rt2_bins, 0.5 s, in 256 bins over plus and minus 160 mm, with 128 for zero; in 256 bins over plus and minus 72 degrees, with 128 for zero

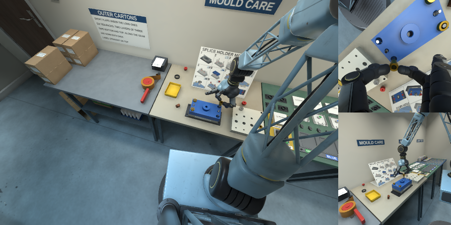R 541 -51 106, 0 0 -100, 76 65 0, 17, tips 0 -23 158, 30 106 172, 0 17 160, -30 108 170. Base. Camera 7 213 788, 51 7 -86, 14 -99 0

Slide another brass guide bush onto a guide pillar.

0 128 127 111 127 128 128 251 128 128 128 128 128 128 128 128 128 128 128 128 128 128 128
